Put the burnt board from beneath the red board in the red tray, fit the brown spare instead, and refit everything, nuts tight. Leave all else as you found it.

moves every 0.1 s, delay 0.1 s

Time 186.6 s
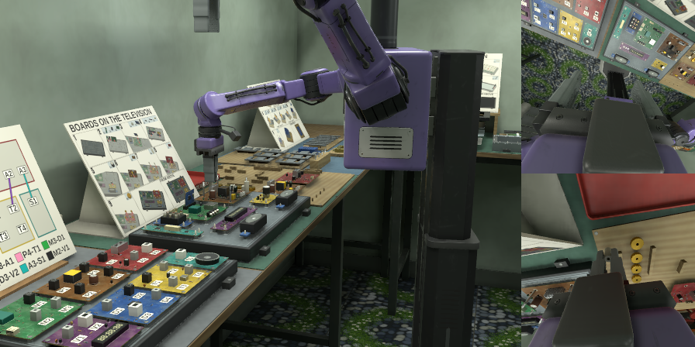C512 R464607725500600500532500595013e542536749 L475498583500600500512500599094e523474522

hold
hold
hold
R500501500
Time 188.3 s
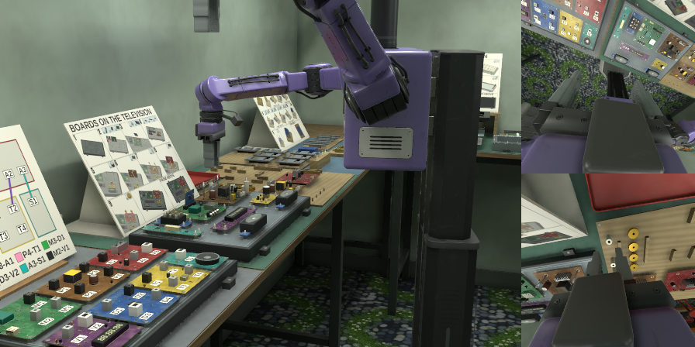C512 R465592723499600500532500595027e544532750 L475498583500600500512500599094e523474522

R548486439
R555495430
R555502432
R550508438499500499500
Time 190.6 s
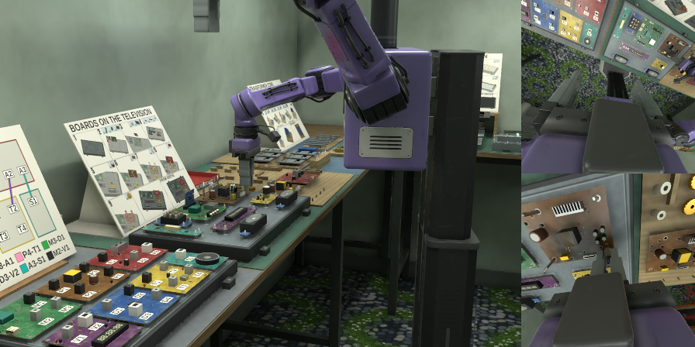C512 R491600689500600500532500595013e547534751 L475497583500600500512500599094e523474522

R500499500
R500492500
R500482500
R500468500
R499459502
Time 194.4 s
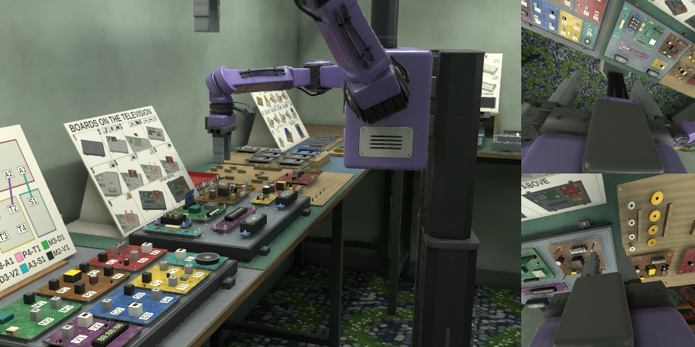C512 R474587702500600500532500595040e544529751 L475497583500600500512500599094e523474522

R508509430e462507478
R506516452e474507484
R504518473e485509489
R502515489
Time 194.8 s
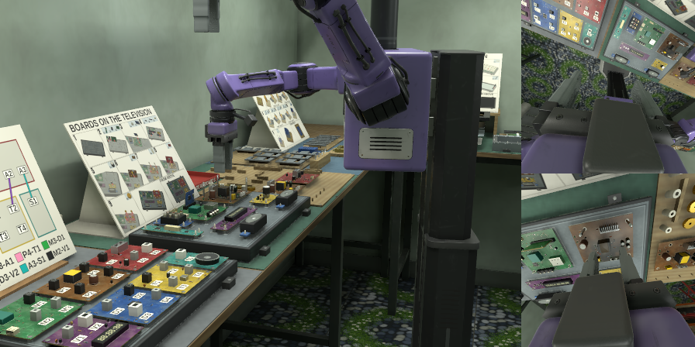C512 R476590681500600500532499595040e532531744 L475498583500600500512500599094e523474522

hold
hold
hold
hold
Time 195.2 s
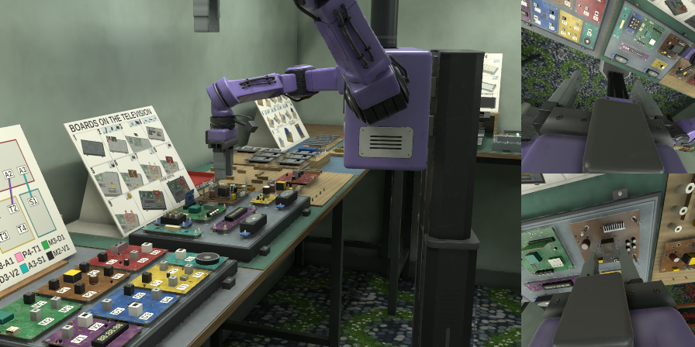C512 R476593679500600500532500595040e530533743 L475498583500600500512500599094e523474522

R500500500
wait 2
R500506500
R500513500
R500521500
R500525500
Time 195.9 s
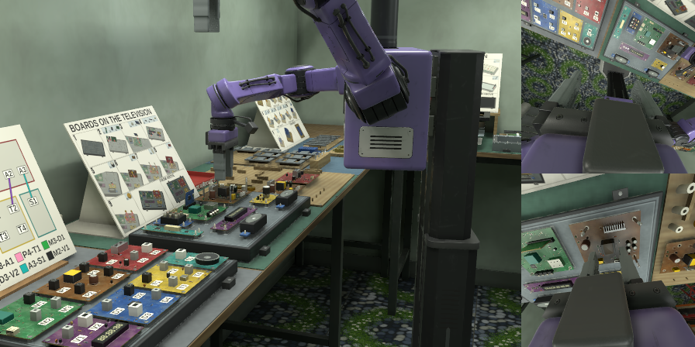C512 R476594679500600500532500595040e530533743 L475498583500600500512500599094e523474522

R501524501
R501521501
R501514501e501508499
R500508500500501500460e501508499
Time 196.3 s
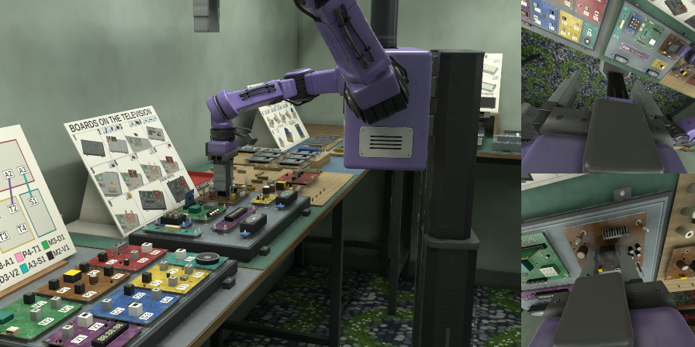C512 R476601679500600500532500595040e530536742 L475498583500600500512500599094e523474522

Re501504500
hold
hold
R500499500
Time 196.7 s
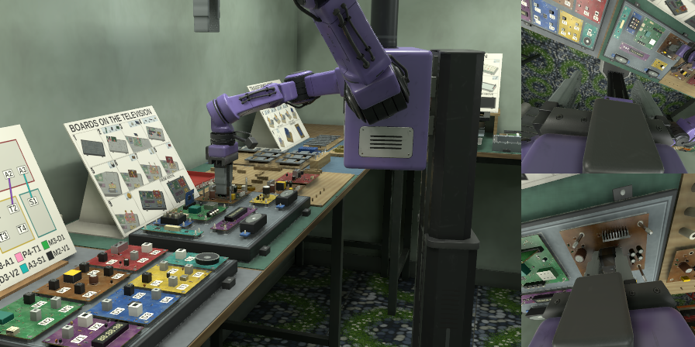C512 R476603679500600500533500594027e530537742 L475498583500600500512500599094e523474522

R500492500
R500482500
R500471500
R500463501
R501459503e502484504
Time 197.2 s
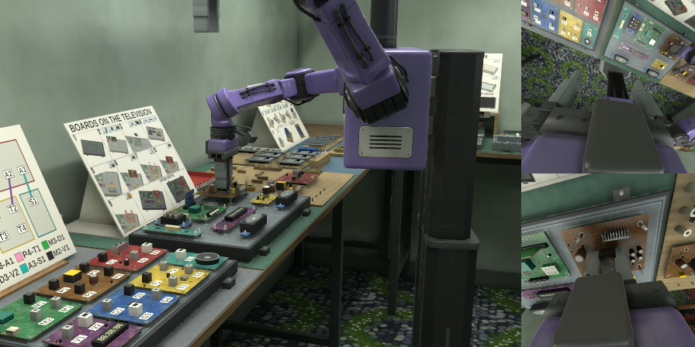C512 R476598679500600500533500594027e530535743 L474498583500600500512500599094e523474522

R501460510e507484507
R504470530e522490515
R507482552500500500500e539493523
R510492572e551496526
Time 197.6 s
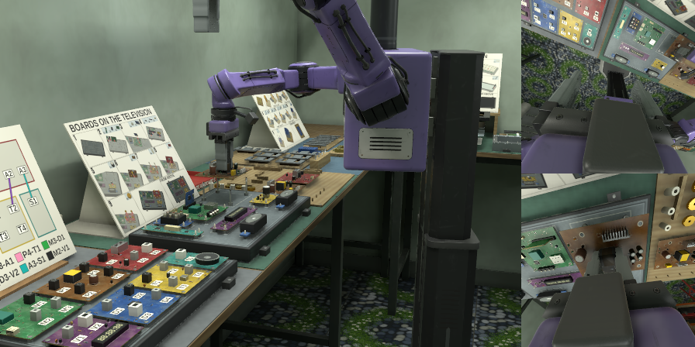C512 R477587684500600500533500594027e532530745 L474498583500600500512500599094e523474522

R511498582
R511499587
R509500588
R501501587
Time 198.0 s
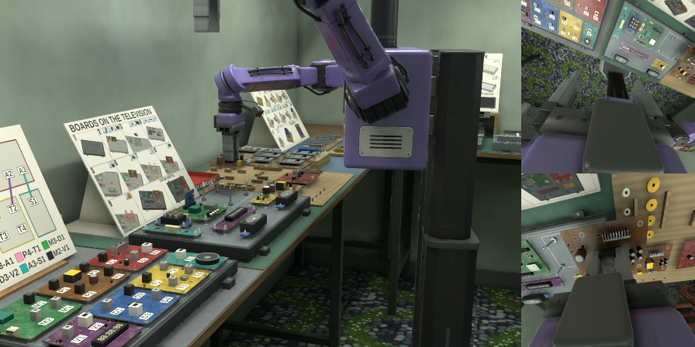C512 R480586709500600499533501594027e549529753 L475498584500600500512500599094e523474522

R490503585
R471506578
R453508569e474508493
R437510556
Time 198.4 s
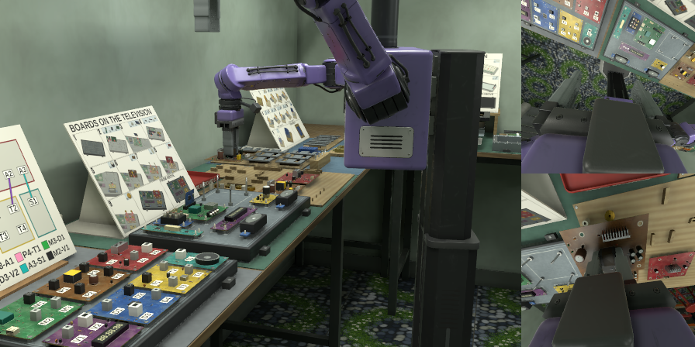C512 R476587735501600499533501594027e558527755 L475497584500600500512500599094e523474522

R427512545
R423513535
R424514529e424512457
R437523522
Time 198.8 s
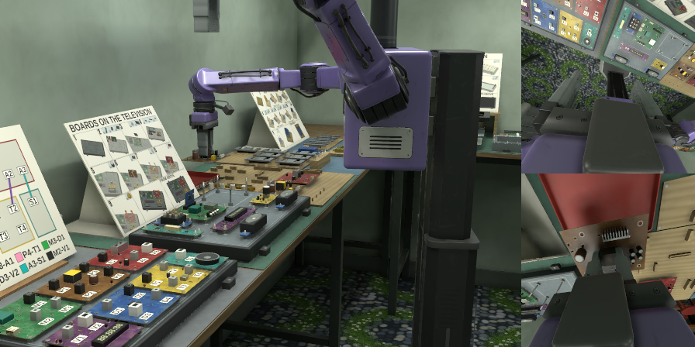C512 R455591750501600499533501594027e541531749 L474498584500600500512500599094e523474522

R453536514
R472547508
R486551503
R494544500
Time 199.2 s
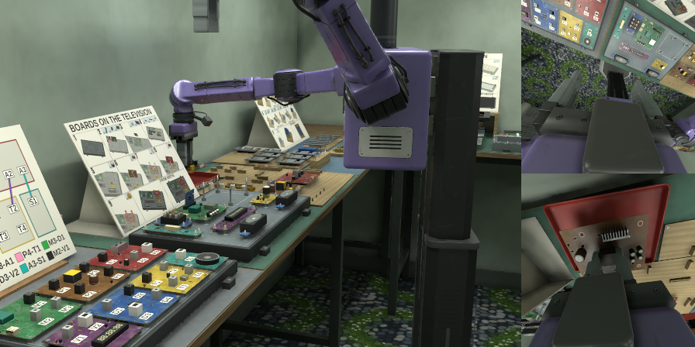C512 R440602755501600499533501594027e522535735 L474498583500600500512500599094e523474522

R498534499
R499521498
hold
hold
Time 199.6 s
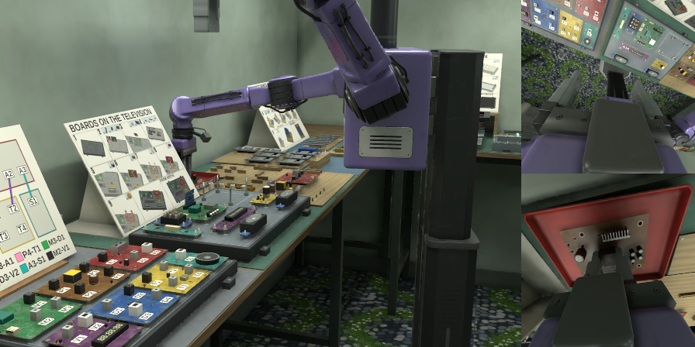C512 R440612755500600500533500594027e518540730 L474498584500600500512500599094e523474522

hold
hold
hold
R500501500500500500513
hold
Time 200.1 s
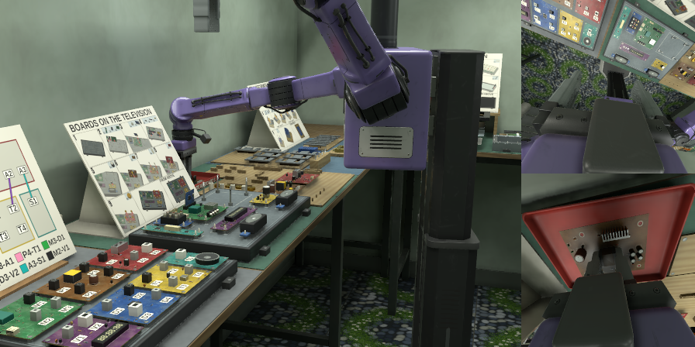C512 R440613755500600500533500594027e518540730 L475498583500600500512500599094e523474522

hold
R500500500
R500496500
R500488500
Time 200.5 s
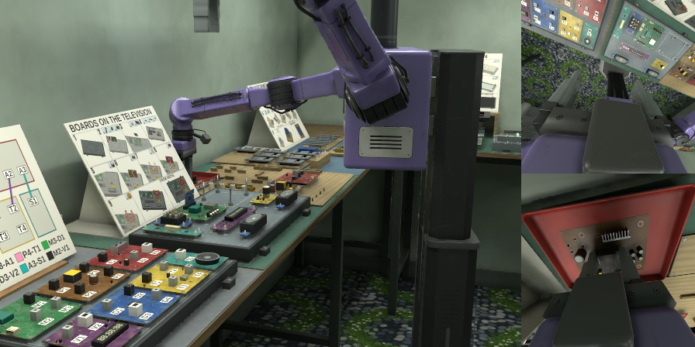C512 R440613755500600500533500594040e518540730 L475498583500600500512500599094e523474522

R499475500e508492509
R500459500e509486513
R502446499e512481516
R506437498e515476519
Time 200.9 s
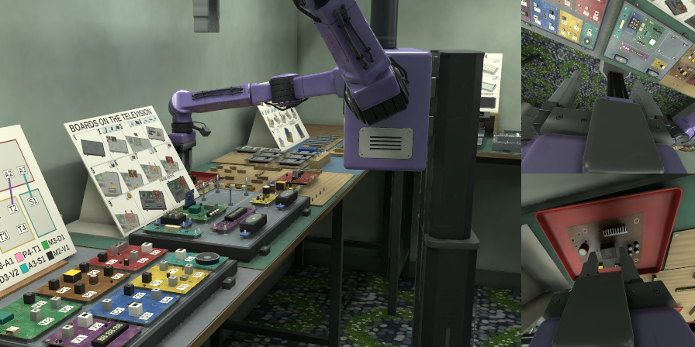C512 R439605755500600500533500594040e519538732 L475498583500600500512500599094e523474522

R516440494e526477526
R534457487500500500500e544484537
R552476479e557491542
R569491472
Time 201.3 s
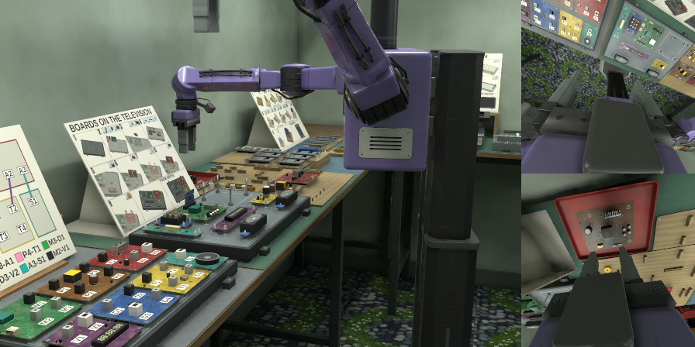C512 R445588753499600501533500594040e526531740 L474498583500600500512500599094e523474522

R580498467
R586500464
R589501462
R590501461
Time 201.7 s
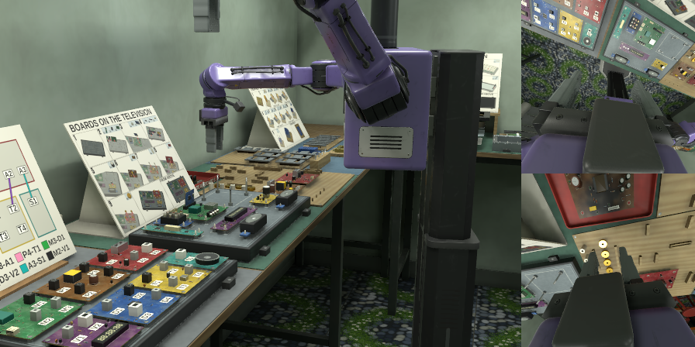C512 R468586743498600501533499594040e549529753 L475498584500600500512500599094e523474522

R590501462
R590502462
R588503463e575488494
R577514467e563488491
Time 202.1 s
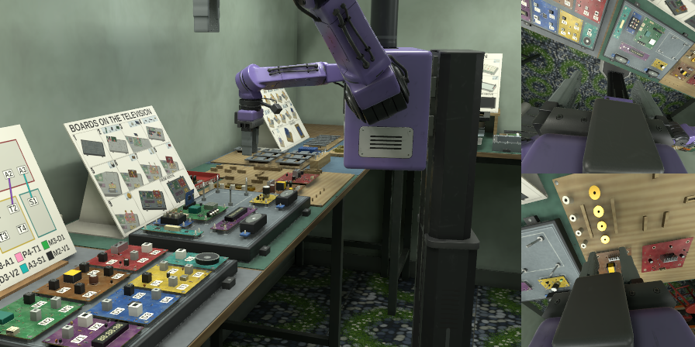C512 R496587732499600501533499594040e574526756 L475498583500600500512500599094e523474522

R562527473
R540535482
R522534490
R509525496
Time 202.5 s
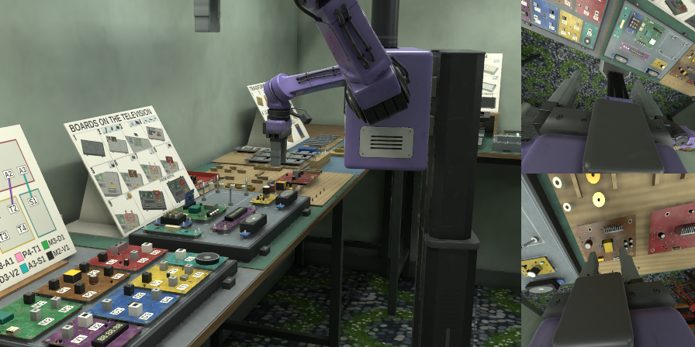C512 R514594723499600501533500594040e591522753 L475497583500600500512500599094e523474522

hold
hold
hold
hold
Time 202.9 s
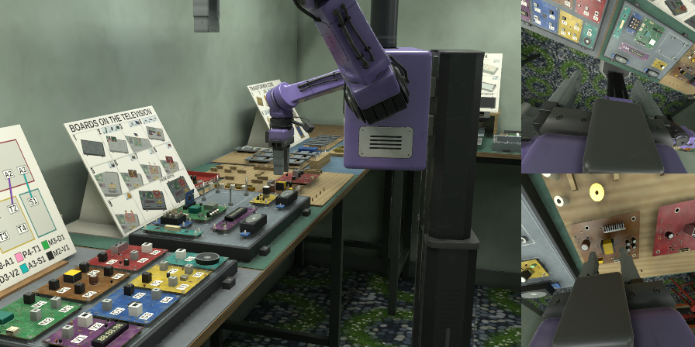C512 R516599723500600500533500594040e591523753 L475498583500600500512500599094e523474522

hold
R500506500
R500513500
R500520500
R500524500
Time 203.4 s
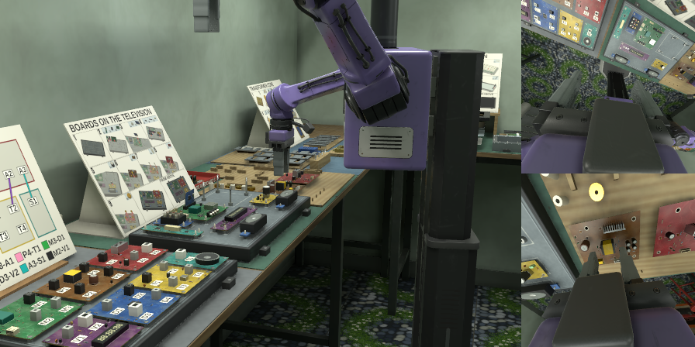C512 R516600723500600500533500594040e591523753 L475498583500600500512500599094e523474522

R501523500
R501521500
R501514500
R500507499500500500460
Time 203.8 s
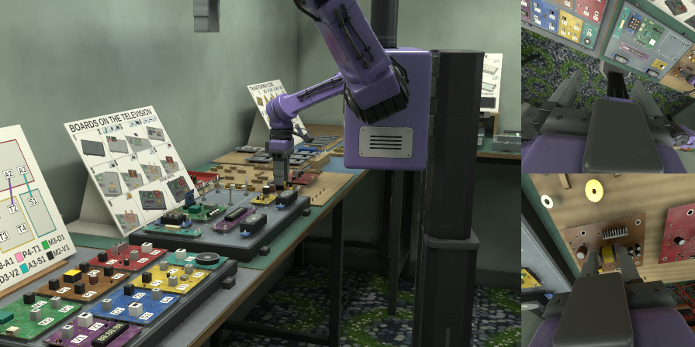C512 R516607723500600500533500594040e588524754 L475498583500600500512500599094e523474522

hold
R500500500
hold
R500499500
R500492500
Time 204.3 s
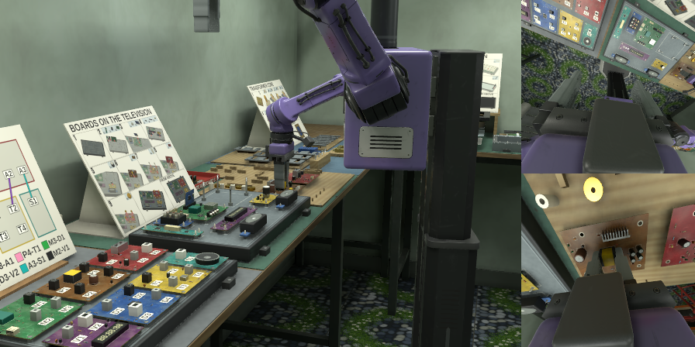C512 R516609723500600500533500594027e588524754 L475498583500600500512500599094e523474522

R500482500
R500465500
R499453499
R494445493
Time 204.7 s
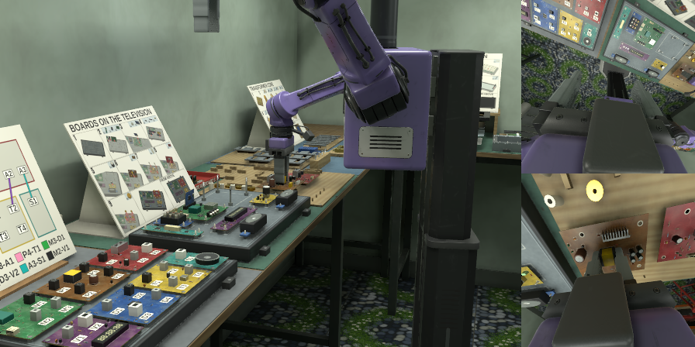C512 R516603723500600500533500594027e589523754 L475498584500600500512500599094e523474522

R486445484
R470460467
R456477451
R445491439
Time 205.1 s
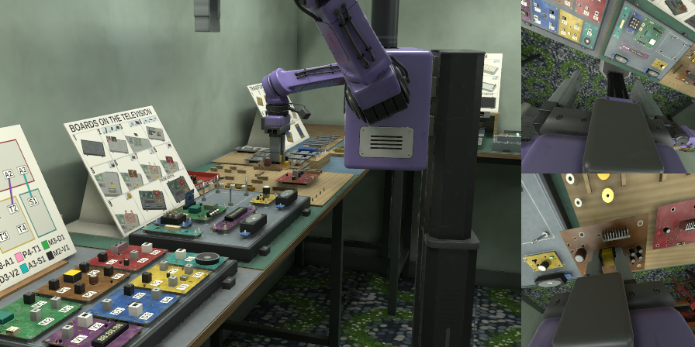C512 R511588717500600500533500594027e588523754 L475497583500600500512500599094e523474522

R441497434
R440498432e401518485
R441499433
R446499437
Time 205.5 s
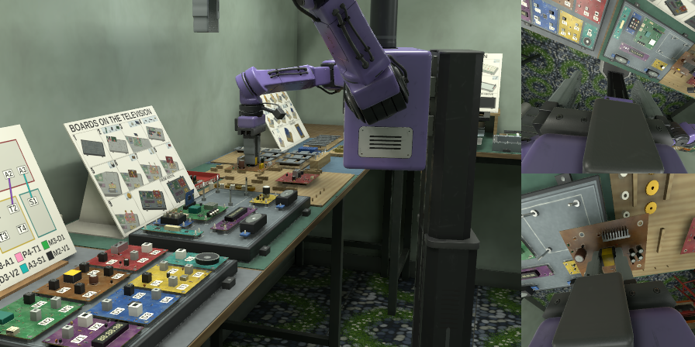C512 R492587698501600501533499594027e558528755 L474498584500600500512500599094e523474522

R452500445
R465504460
R477508474
R489508487
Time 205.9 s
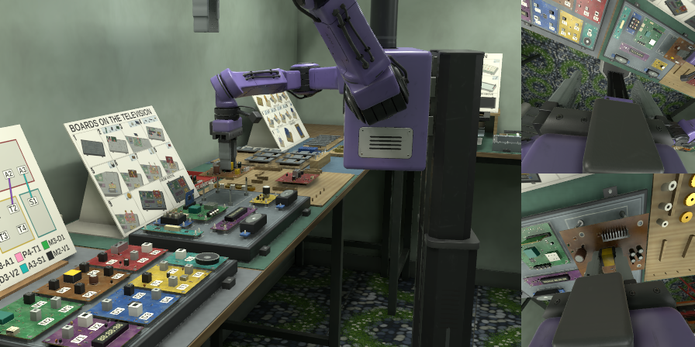C512 R478587681501600501533499594027e534531745 L474498583500600500512500599094e523474522

hold
hold
hold
hold
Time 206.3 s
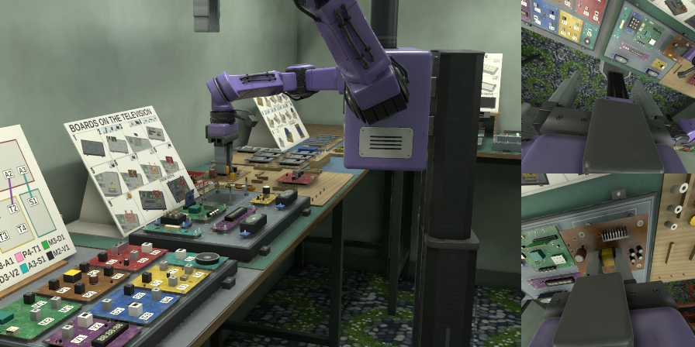C512 R476589679500600500533500594027e530532743 L475497584500600500512500599094e523474522

R500503499e501506500
R500506499
R500509499
R500509500
R500509500
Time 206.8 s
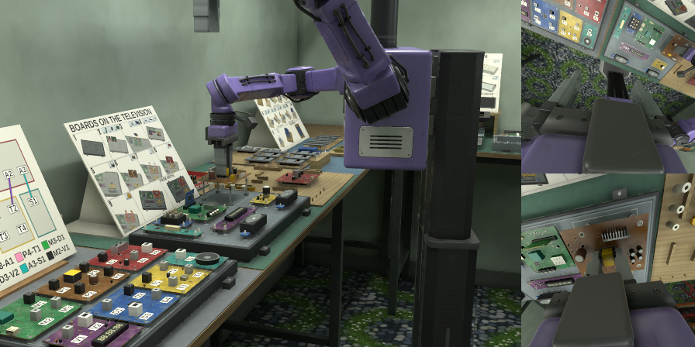C512 R476591679500600500533500594027e530534743 L475498583500600500512500599094e523474522

R501508500
hold
hold
hold
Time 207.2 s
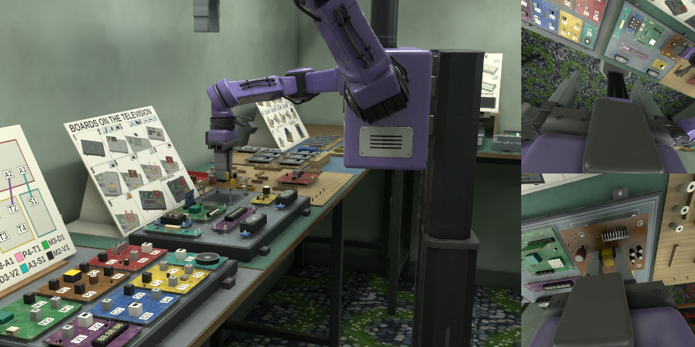C512 R476593679500600500533500594027e531535743 L475498583500600500512500599094e523474522

hold
R500506499
R500513499
R500520500
R500523500
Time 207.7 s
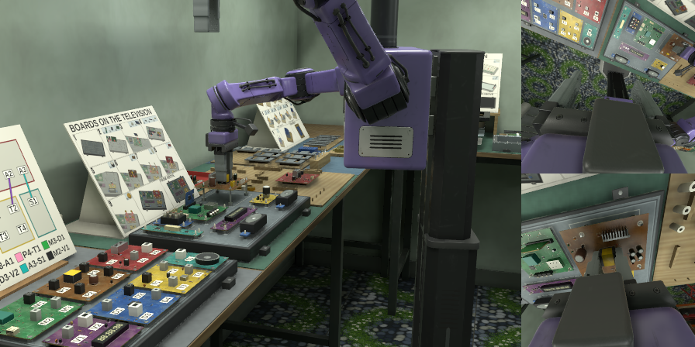C512 R476595679500600500533500594027e530535743 L475498583500600500512500599094e523474522

R500521500
R500518500
hold
R500505500
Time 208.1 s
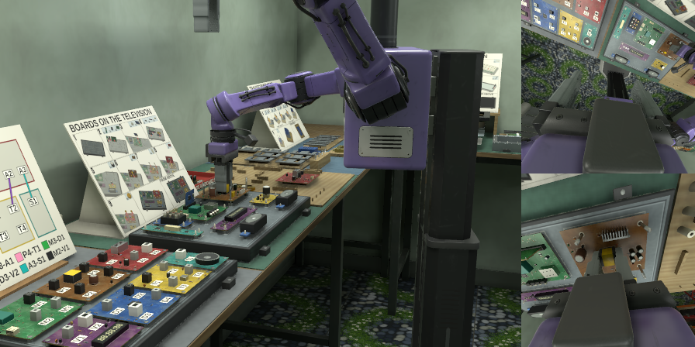C512 R476602679500600500533500594027e530538742 L475498583500600500512500599094e523474522

hold
hold
R501501500500500500513
hold
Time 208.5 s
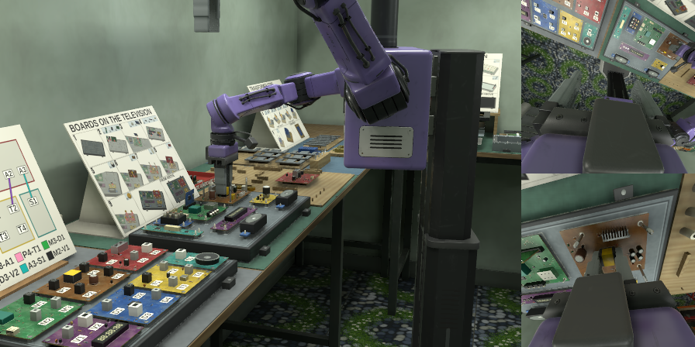C512 R476603679500600500533500594027e530538742 L475498583500600500512500599094e523474522

hold
R500500500
R500498500
R500492500e501500501
R500482500e501496502
